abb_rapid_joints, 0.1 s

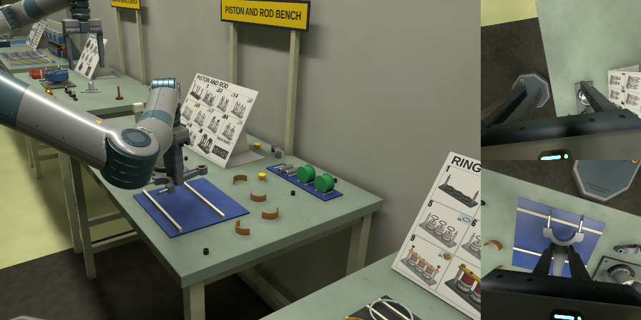R joints 57 43 -62 111 66 -99 51, 571 -239 90, 6 1 -100, -14 99 0, 35. L joints 93 65 -73 116 101 -107 145, 502 379 328, 0 0 -100, 100 3 0, 100. Torso joints 797. Base. Camera 134 -1268 604, 50 78 -38, 84 -54 1
T_ROB_R: MoveAbsJ [57.1,43.4,-62.2,111.2,66.2,-99.3,51.1], vmax, fine, tool0;
T_ROB_R: g_MoveTo 35.2;
T_ROB_L: MoveAbsJ [93.4,65.1,-73.0,116.3,100.5,-107.1,144.6], vmax, fine, tool0;
T_ROB_L: g_MoveTo 99.7;
Set_torso [796.7];
Set_base [0.0,0.0,0.0];

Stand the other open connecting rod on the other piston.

T_ROB_R: MoveAbsJ [57.4,44.5,-64.4,123.6,62.5,-100.0,47.0], vmax, fine, tool0;
T_ROB_R: g_MoveTo 25.2;
T_ROB_L: MoveAbsJ [93.4,65.2,-73.0,116.3,100.5,-107.1,144.6], vmax, fine, tool0;
